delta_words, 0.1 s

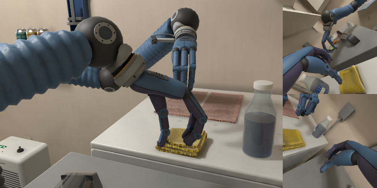R 51 254 484, 14 99 0, 99 -14 1, 35, tips 15 17 144, 23 67 142, 6 67 142, -10 68 137. L 93 218 698, -7 93 -36, 10 37 93, 63, tips 15 -2 143, 23 -81 142, 6 -81 142, -10 -82 138. Camera 371, -1 31 95, 100 5 0

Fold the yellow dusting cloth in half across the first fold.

R right 0t500498500i500500500m500499500r500500500 L right 1 up 16 away 42 tipaway 4 ccw 10 close 1t500500500i500500500m500500500r500500499
